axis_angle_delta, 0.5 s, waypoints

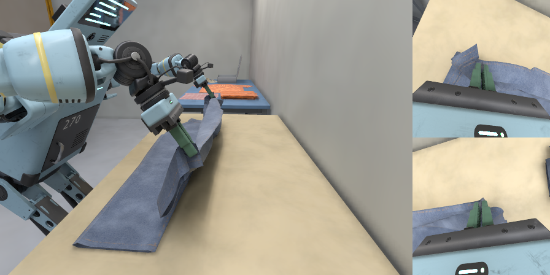R 601 -369 209, 54 1 -84, 2 -100 0, 6. L 589 456 182, 55 7 -83, 14 -99 0, 5. Base. Camera 677 -833 405, -9 94 -34, 100 9 -1

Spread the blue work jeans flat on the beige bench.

right position: 0.1 0.0 0.0; rotation: -0.45 0.88 -0.17 0.2; gripper: 0.3
left position: 0.1 0.0 0.0; rotation: 0.76 0.65 -0.09 0.1; gripper: 0.0
base: -6.5 0.0 0.1
